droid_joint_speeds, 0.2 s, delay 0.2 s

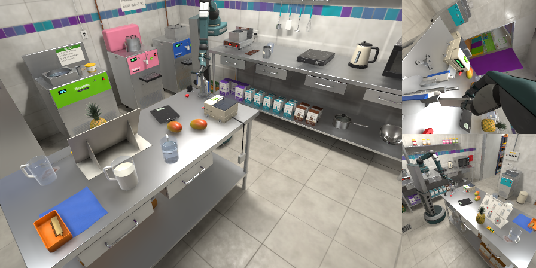R joints 78 59 106 -37 -39, 179 -584 1096, -29 -41 -86, 67 -73 12, 1, tips 15 40 124, 21 56 126, 4 56 125. Torso joints 980. Base. Camera 1023 -2218 1823, -38 71 -59, 90 43 -5

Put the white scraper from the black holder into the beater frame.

[-0.01, 0.03, -0.09, 0.12, 0.01, 1.00, 0.000, 0.000, 0.000, 0.000, 0.000, 0.000, 0.000, 0.000, 0.000, 0.000, 0.000, 0.000, 0.00]
